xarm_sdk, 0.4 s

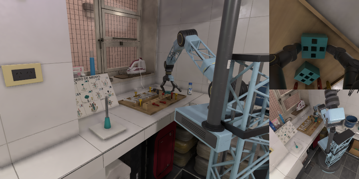R 851 -157 44, -1 -4 -100, -47 -88 4, 55, tips 0 -41 176, 30 123 158, 0 38 178, -30 123 158. Base. Camera -502 727 503, 90 -34 -27, -35 -94 1
arm.set_servo_cartesian([851.1, -157.2, 44.5, 177.8, -0.5, -28.1])
arm.set_gripper_position(309)
arm.move_thumb(0.0, -40.9, 176.0)
arm.move_index(30.3, 123.0, 158.4)
arm.move_middle(0.0, 37.8, 177.9)
arm.move_ring(-30.3, 123.0, 158.4)
base.move(0.0, 0.0, 0.0)

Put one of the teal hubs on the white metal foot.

arm.set_servo_cartesian([851.3, -157.2, 57.9, 177.8, -0.5, -28.1])
arm.set_gripper_position(208)
arm.move_thumb(0.0, -20.3, 171.1)
arm.move_index(30.3, 115.2, 164.2)
arm.move_middle(0.0, 7.5, 169.0)
arm.move_ring(-30.3, 115.2, 164.2)
